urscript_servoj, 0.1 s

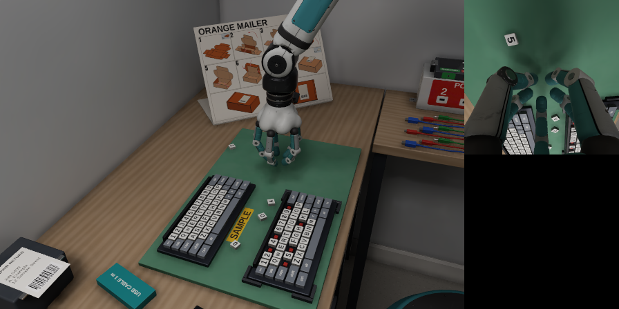R joints -14 59 91 1 30 -114, 602 136 58, -1 1 -100, -60 80 1, 28, tips 0 -22 146, 21 -7 146, 12 17 146, -13 18 146, -21 -7 146. Torso joints 865. Camera 269 909 625, 43 -71 -55, -87 -49 -4
servoj([-0.2408, 1.0242, 1.5962, 0.0167, 0.5224, -1.9869])
rq_move(210)
set_thumb([0.000, -0.022, 0.146])
set_index([0.021, -0.007, 0.146])
set_middle([0.012, 0.017, 0.146])
set_ring([-0.013, 0.018, 0.146])
set_little([-0.021, -0.007, 0.146])
set_torso([0.865])

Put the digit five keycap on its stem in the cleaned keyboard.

servoj([-0.1659, 1.0725, 1.5080, 0.0063, 0.5645, -1.7892])
set_thumb([0.000, -0.021, 0.146])
set_ring([-0.013, 0.017, 0.146])
